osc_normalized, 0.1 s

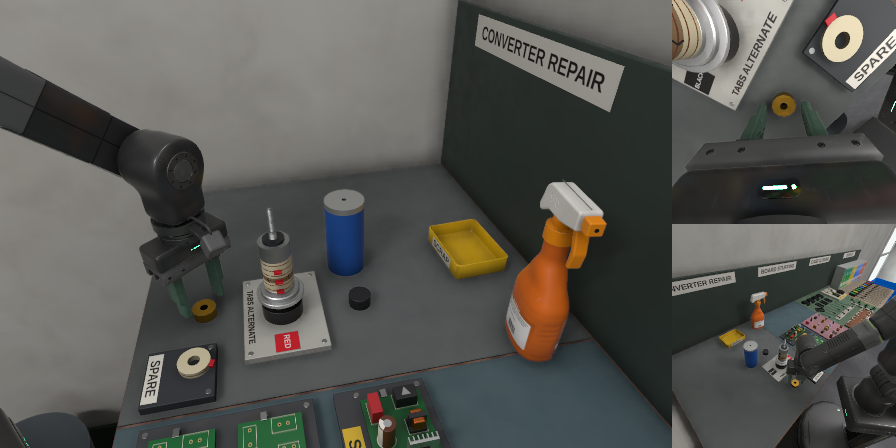R 441 -9 969, 0 0 -100, -100 -1 0, 48. Base. Camera 212 -501 1434, 61 56 -56, 66 -75 -4

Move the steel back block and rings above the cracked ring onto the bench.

[-0.003, -0.004, 0.131, -0.043, 0.001, -0.063, -0.08, 0.000, 0.000, 0.000]
